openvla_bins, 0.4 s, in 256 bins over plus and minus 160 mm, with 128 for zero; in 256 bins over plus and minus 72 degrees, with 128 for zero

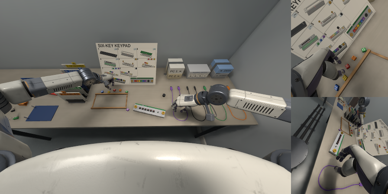R 200 79 583, 0 53 85, -96 -25 16, 22, tips 15 29 124, 24 65 125, 6 66 125, -10 40 66, -21 39 59. L -257 -80 731, 0 53 85, -39 78 -49, 12, tips 15 -28 125, 15 -65 125, 6 -44 74, -10 -40 66, -22 -39 60. Base. Head 0 58. Camera 630, 0 -53 -85

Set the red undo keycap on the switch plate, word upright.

128 128 128 128 128 128 57 128 128 128 128 128 128 128 128 128 128 128 128 128 128 128 126 127 131 128 125 123 32 128 128 128 128 128 128 128 128 128 128 128 128 128 128 128 128 128 128 128 128
